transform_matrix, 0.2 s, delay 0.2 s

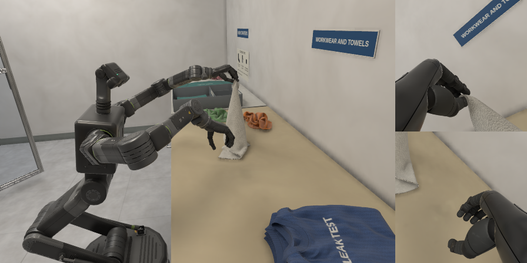R 565 -190 975, 10 6 -99, 98 17 11, 44, tips 15 18 125, 21 76 125, 4 77 125, -12 77 121, -28 79 109. L 734 190 1169, 74 -1 -67, -67 0 -74, 0, tips 14 -38 124, 22 -52 126, 4 -48 125, -12 -47 122, -27 -49 109. Base. Camera 371 -1199 1458, 9 92 -37, 99 -12 -6
right matrix: -0.178 0.979 0.097 0.565 0.983 0.173 0.061 -0.190 0.043 0.106 -0.993 0.975; gripper: 0.044; thumb: 0.015 0.018 0.125; index: 0.021 0.076 0.125; middle: 0.004 0.077 0.125; ring: -0.012 0.077 0.121; little: -0.028 0.079 0.109
left matrix: -0.006 -0.668 0.744 0.734 -1.000 0.003 -0.006 0.190 0.002 -0.744 -0.668 1.169; gripper: 0.000; thumb: 0.014 -0.038 0.124; index: 0.022 -0.052 0.126; middle: 0.004 -0.048 0.125; ring: -0.012 -0.047 0.122; little: -0.027 -0.049 0.109
base: 0.000 0.000 0.000

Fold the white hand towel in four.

right matrix: -0.169 0.982 0.089 0.570 0.986 0.167 0.027 -0.177 0.012 0.092 -0.996 0.973; thumb: 0.015 0.017 0.125
left matrix: 0.001 -0.697 0.717 0.753 -1.000 -0.001 0.000 0.217 0.001 -0.717 -0.697 1.134; thumb: 0.019 -0.074 0.106; index: 0.018 -0.029 0.115; middle: 0.005 -0.040 0.120; ring: -0.012 -0.048 0.122
base: 0.000 0.000 0.001
